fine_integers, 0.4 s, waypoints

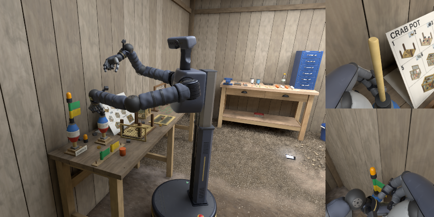R 540 -56 1295, 5 64 -76, 100 -8 0, 33, tips 15 14 124, 15 79 125, 7 44 74, -10 40 66, -21 39 60. L 622 -91 994, -36 -34 -87, -69 72 0, 31, tips 14 -23 124, 24 -69 126, 6 -69 125, -10 -42 57, -22 -41 51. Base. Camera 376 1264 1428, -14 -95 -29, -99 14 2
53980,-5648,129493,-19011,-17432,-6896,3293,1488,1359,12412,1525,7925,12540,650,4379,7418,-970,4008,6623,-2113,3884,5966,62166,-9134,99371,9917,-24517,2598,3102,1444,-2319,12416,2364,-6902,12559,614,-6940,12483,-973,-4173,5706,-2209,-4121,5129,0,0,0

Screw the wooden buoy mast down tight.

53937,-5566,129521,-19016,-17438,-6895,3289,1428,1417,12411,1527,7944,12542,652,4389,7398,-974,4014,6593,-2090,3877,5970,62024,-8985,99377,15227,-22116,3969,3849,1542,-1996,12414,2364,-7287,12509,609,-7276,12481,-971,-4036,6418,-2164,-3976,5686,0,0,0
